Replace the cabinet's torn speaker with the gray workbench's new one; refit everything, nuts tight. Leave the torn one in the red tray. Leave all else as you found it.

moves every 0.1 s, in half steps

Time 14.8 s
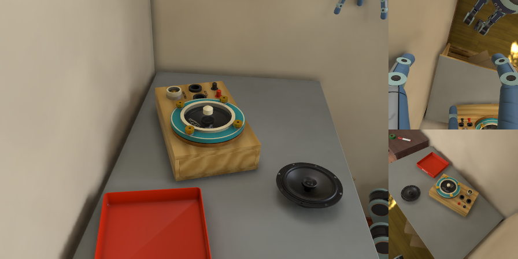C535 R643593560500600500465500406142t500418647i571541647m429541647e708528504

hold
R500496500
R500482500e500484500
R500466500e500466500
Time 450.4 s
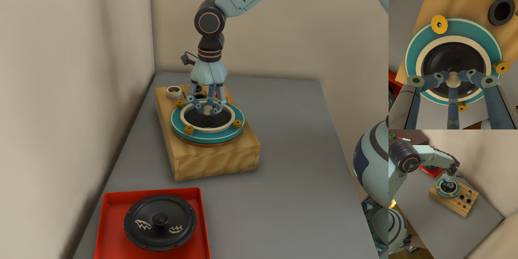C535 R514633469499600500597501525021t500482646i516509645m483510645e585522457

R500514502
R500518502
R500522500
R500526500
R500530502
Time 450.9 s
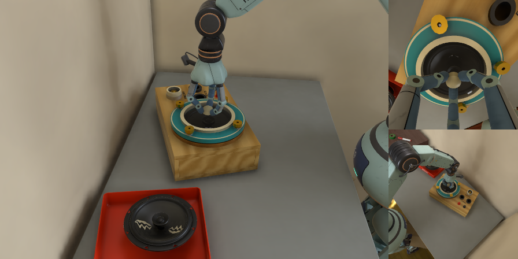C535 R514634469499600500597501525021t500483645i516509645m483510645e584523458

R500532502
R500536502
R500538502
R500538502
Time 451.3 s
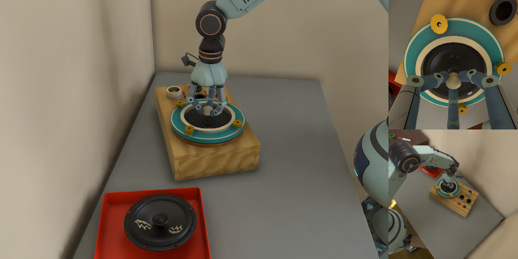C535 R514634469498600500597502525021t500483645i516509644m483510644e584523458

R494502502500500500500
R498502502500500498500
hold
hold
hold
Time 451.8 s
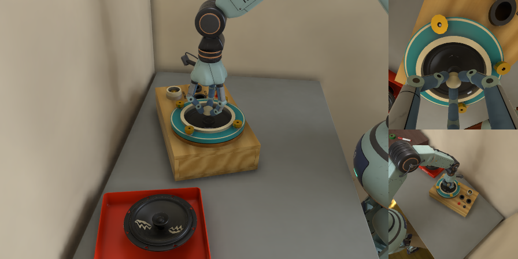C535 R514633469499600500597501525021t500483645i516510645m483510645e585522458

hold
R500506502500500498500
hold
R500504502
R500502502
R500500502
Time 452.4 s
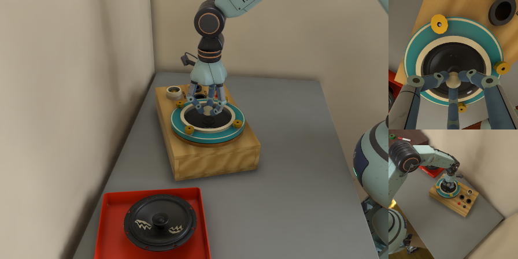C535 R514633469500600500597500525021t500482646i516509645m483510645e585523458

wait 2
Rt500508496i490494495m511494495
Rt500501500i499500500m501500500
Rt500498500i502501500m498501500
R500498500t500496500i503502500m497502500
R500486500t500489500i509505500m491505500
R498468498t500488500i510505500m490506500
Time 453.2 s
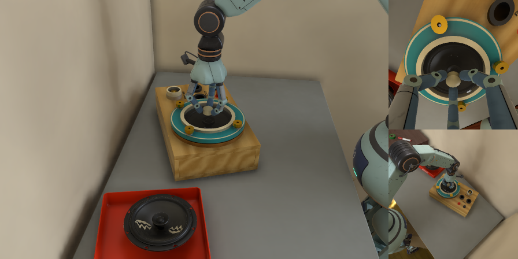C535 R514632469500600500597500525032t500476646i520512645m478512646e585522457

R498452484500496500500i508504501m494504501
R495444468500490500500t500497500i504502501
R493444450500486498500
R490450438500486498500
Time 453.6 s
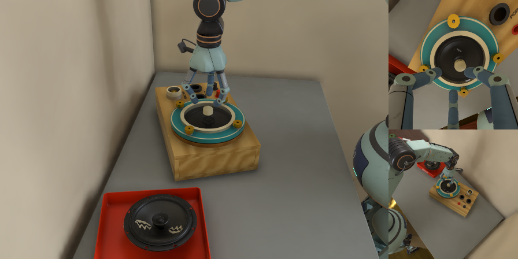C535 R513620462500600500595500531048t500468646i527516646m472516647e589518454

R491464448500490500500
R495478466500492500500
R498490484
hold
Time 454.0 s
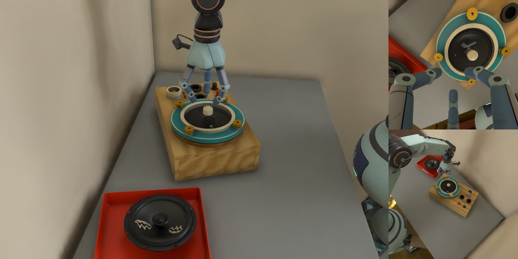C535 R511615454500600501593500537048t500468646i527516646m472516647e590517451

hold
R500500500
hold
hold
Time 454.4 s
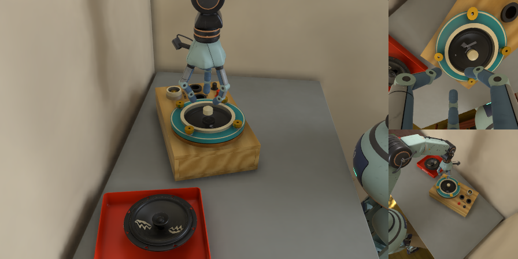C535 R511615454500600500593500537048t500468646i527516646m472516647e590517451

hold
hold
hold
hold
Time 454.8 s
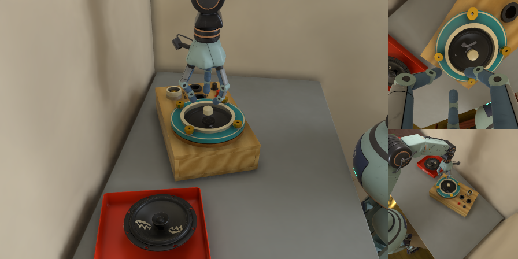C535 R511615454500600500593500537048t500468646i527516646m472516647e590517451

done
